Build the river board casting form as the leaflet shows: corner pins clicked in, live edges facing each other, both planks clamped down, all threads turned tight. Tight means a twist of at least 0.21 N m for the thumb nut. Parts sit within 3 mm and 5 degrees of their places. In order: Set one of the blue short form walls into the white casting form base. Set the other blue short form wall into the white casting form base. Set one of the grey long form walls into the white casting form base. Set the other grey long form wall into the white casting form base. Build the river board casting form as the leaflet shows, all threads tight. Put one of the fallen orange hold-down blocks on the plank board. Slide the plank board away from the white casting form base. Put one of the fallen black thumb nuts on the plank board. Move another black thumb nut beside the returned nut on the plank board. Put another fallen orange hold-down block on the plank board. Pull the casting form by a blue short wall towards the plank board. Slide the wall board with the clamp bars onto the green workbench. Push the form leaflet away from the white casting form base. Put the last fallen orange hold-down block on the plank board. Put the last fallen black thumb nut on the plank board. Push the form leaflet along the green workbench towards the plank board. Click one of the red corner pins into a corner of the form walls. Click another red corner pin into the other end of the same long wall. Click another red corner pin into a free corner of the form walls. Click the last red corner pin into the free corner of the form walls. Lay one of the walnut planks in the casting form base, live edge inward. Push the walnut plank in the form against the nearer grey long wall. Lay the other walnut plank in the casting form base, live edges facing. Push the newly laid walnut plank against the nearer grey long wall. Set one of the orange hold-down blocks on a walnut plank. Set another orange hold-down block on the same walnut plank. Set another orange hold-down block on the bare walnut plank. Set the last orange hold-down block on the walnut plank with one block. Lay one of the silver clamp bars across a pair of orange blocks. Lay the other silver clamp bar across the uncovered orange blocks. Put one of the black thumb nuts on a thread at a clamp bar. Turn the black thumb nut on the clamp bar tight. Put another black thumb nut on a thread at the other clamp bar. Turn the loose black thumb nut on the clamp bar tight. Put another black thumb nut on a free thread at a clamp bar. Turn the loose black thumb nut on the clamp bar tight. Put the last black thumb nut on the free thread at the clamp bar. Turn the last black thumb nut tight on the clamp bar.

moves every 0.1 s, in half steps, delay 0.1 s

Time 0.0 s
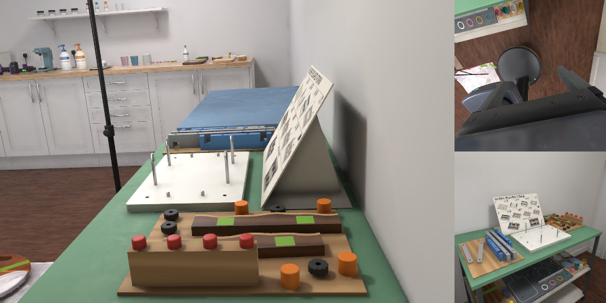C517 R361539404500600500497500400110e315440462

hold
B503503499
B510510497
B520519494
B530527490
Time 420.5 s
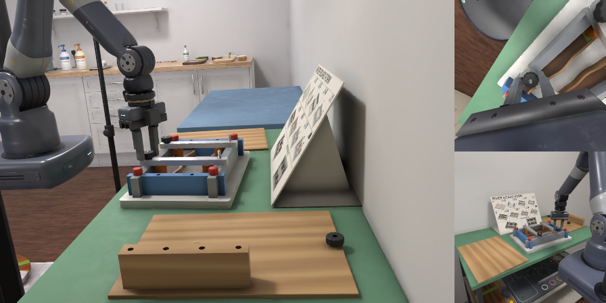C517 R448576495499600500572501569031e399449514

R496500503500606500500
R496500503500606500500
R496500503500608500500
R498500504500606500500
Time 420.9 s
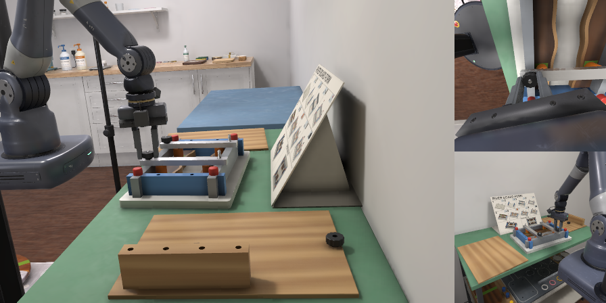C517 R448576495499600500600501497028e400449514

R499500502500608500500
R499500502500608500500
R499500502500608500500
R499500502500608500500
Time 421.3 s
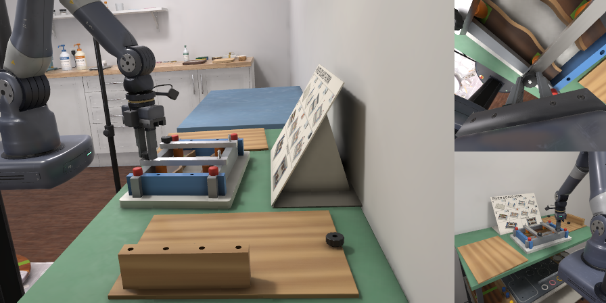C517 R448576495499600500566501425028e400449513

R499500502500606500500
R499500502500606500500
R499500502500608500500
R499500502500608500500
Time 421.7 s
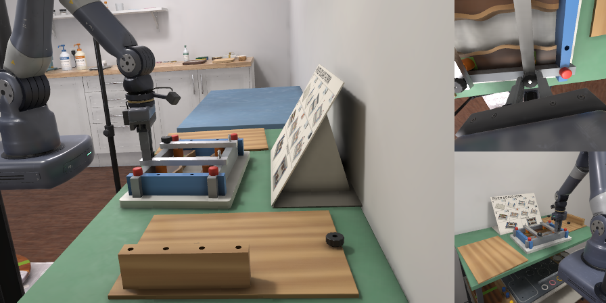C517 R447576495499600501491500400028e400449513

R500500500500604500500
R500500500500590500500
R500500500500574500500
R500500500500566500500
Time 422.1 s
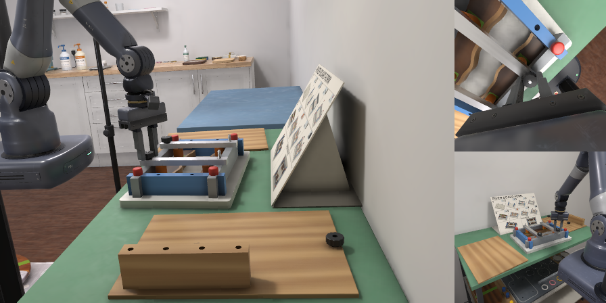C517 R448576495500600501427500431028e399449513

R500500500500566500500
R498500499500566500500
R498500499500562500500
R498500499500538500500
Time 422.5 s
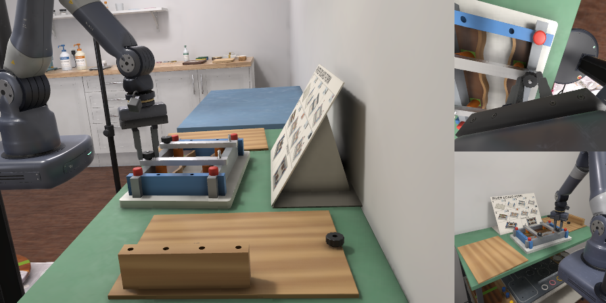C517 R448576495500600501403500474028e399449513

hold
hold
R498500499500516500500
R498500499500534500500
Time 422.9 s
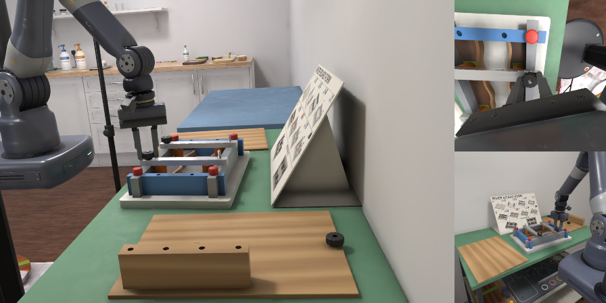C517 R448576495500600501401500487028e399449513

R498500499500550500500
R498500499499560502500
R498500499499564502500
R498500499500564500500
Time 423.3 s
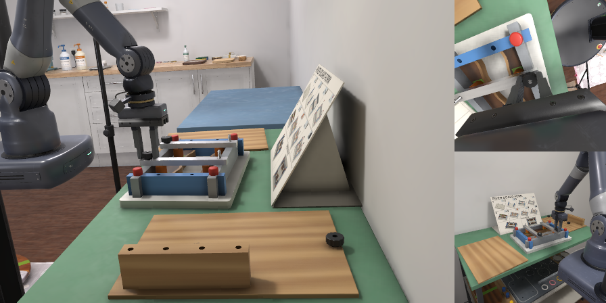C517 R448576495500600500404500527028e399449514

R498498499500566500500
R498498499499562502500
R498498499499538502500
hold
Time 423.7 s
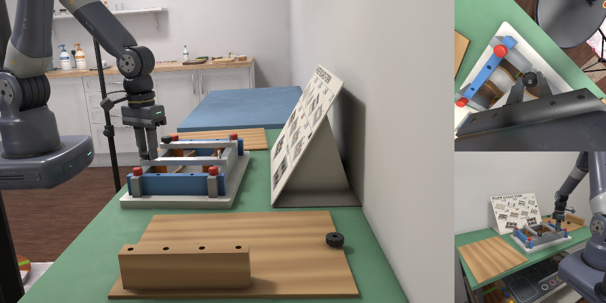C517 R448576495500600500425500567028e399449514

hold
R498498499500516500500
R498498499500534500500
R497498501500548500500
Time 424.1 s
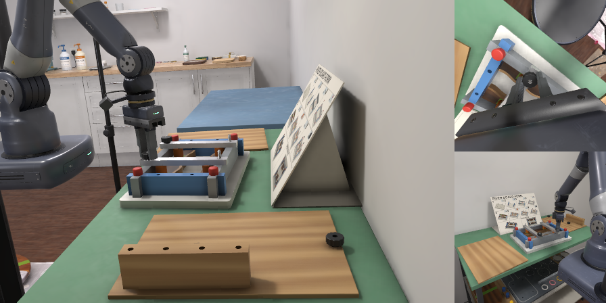C517 R448576495500600500433500575028e399449514

R497498501500560500500
R496498500500566500500
R496498500500566500500
R496498500502566501500
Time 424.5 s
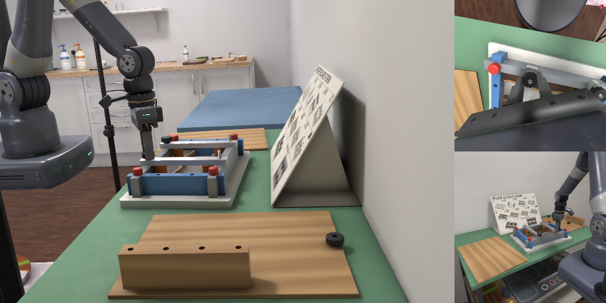C517 R448576495500600499472501596028e399449514

R497498501502562501500
R497498501500536500500
hold
R497498501500502500500
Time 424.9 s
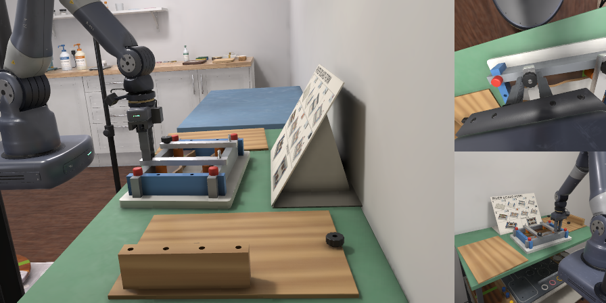C517 R448576495500600500508500600028e400449514

hold
hold
R497498501500498500510
R497498501500498500508
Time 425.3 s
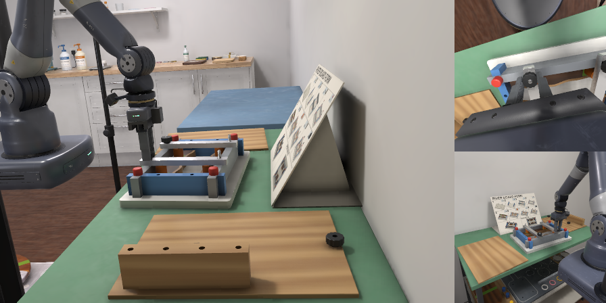C517 R448576495500600500508500600028e400449514

hold
hold
R496500503500492500500
R496500503500456500500
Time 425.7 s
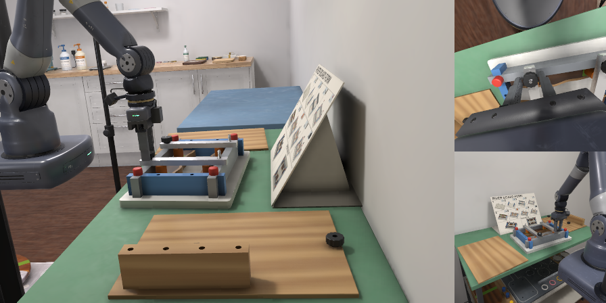C517 R448576495500600500507500600036e399449514

R499500502500416500500
R499500502500398500500
R498500504500394500500
R498500504500392500500
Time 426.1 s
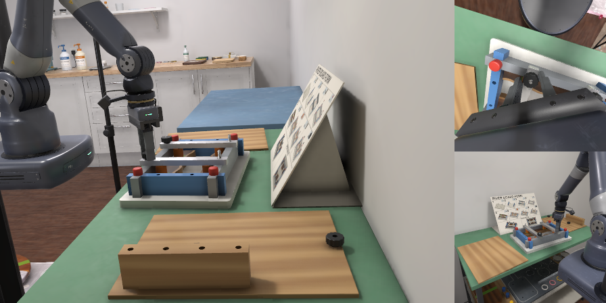C517 R448576495500600500448500586036e399449513

R499500502500392500500
R499500502500394500500
R499500502500392500500
R498500504500394500500
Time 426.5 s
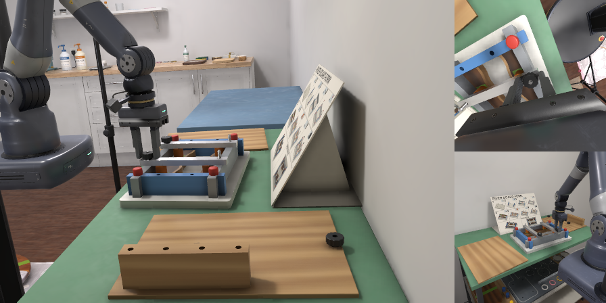C517 R448576495500600500402500521036e400449513

R496498503500394500500
R497498501500394500500
R499500502500396500500
R499500502500392500500
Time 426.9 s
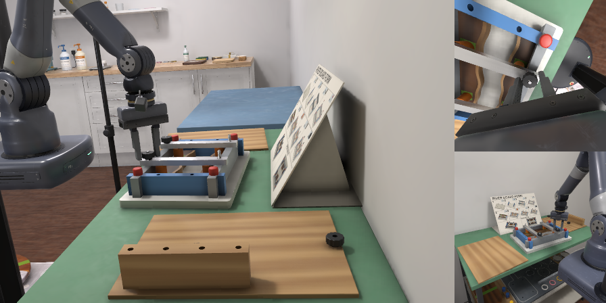C517 R448576495499600501416500445036e399449513

R499500502501392498500
R499500502501394498500
R496500503500396500500
R496500503498392499500
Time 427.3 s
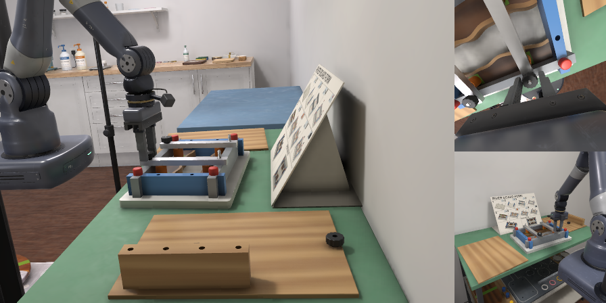C517 R448576495499600501482501402036e400449513

R499500502498394499500
R499500502500394500500
R499500502500394500500
R499498502500394500500
